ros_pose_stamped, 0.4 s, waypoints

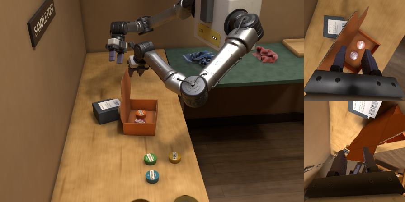R 513 -196 306, 34 54 -77, -81 -25 -53, 41. L 461 -54 287, 10 -52 -85, -99 2 -14, 39. Base. Camera 936 1308 985, -33 -79 -51, -92 39 -2
right_pose: {position: {x: 0.5132, y: -0.1959, z: 0.3057}, orientation: {x: -0.790, y: 0.512, z: 0.002, w: 0.337}}
right_gripper: {position: 0.0405}
left_pose: {position: {x: 0.4611, y: -0.0539, z: 0.2871}, orientation: {x: 0.659, y: -0.701, z: 0.233, w: 0.144}}
left_gripper: {position: 0.0393}
base: {forward: 0.0000, left: 0.0000, turn_left: 0.000}

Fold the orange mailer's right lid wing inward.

right_pose: {position: {x: 0.5076, y: -0.2139, z: 0.2452}, orientation: {x: -0.648, y: 0.653, z: 0.113, w: 0.375}}
left_pose: {position: {x: 0.4728, y: -0.0805, z: 0.3196}, orientation: {x: 0.594, y: -0.771, z: 0.181, w: 0.139}}
base: {forward: -0.0001, left: 0.0000, turn_left: 0.000}
